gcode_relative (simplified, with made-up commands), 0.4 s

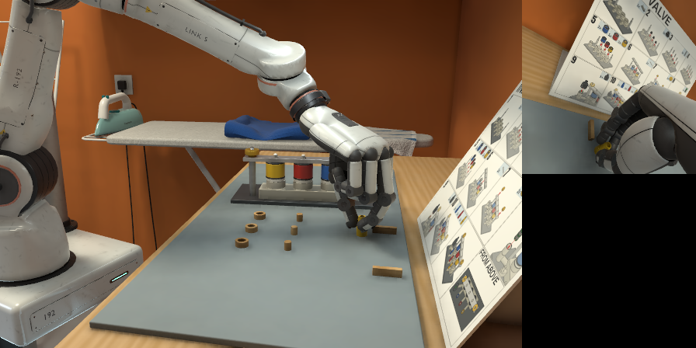R 634 237 41, 10 -7 -99, 99 -13 11, 5, tips 21 52 177, 34 79 178, 9 77 178, -14 57 93, -31 56 85. Base. Camera 872 -500 320, -49 83 -26, 86 50 -1

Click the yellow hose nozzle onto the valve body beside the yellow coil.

G91 G1 X-5.1 Y3.5 Z29.0 A0.0 B0.0 C0.5 S0.0
M100 (thumb) 0.5 5.0 -1.4
M100 (index) -0.2 -2.7 -0.2
M100 (middle) -0.9 -1.6 -0.7
M100 (ring) 0.1 0.1 -6.4
M100 (little) 1.2 1.2 -6.2
